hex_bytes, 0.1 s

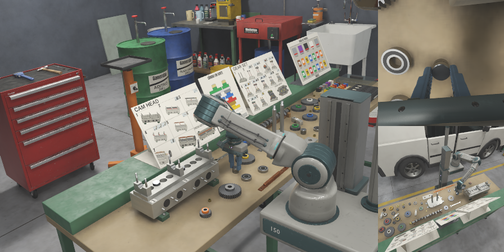R 133 875 1525, 0 100 0, -72 0 69, 28. Base. Camera 906, -4 40 92, 100 9 0

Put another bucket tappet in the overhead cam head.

801803742800800800FFF800800800
